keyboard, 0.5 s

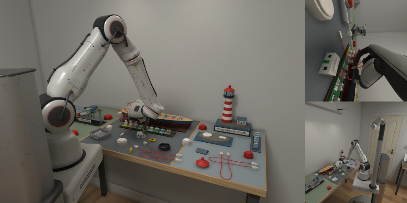R -76 476 1204, 21 61 76, -89 -19 41, 0, tips 22 53 154, 34 78 156, 9 64 88, -14 62 79, -32 59 71. Base. Camera 534, -1 29 96, 100 2 0

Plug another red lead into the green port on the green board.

> d1 thumb 0 -3 2 index 0 3 3
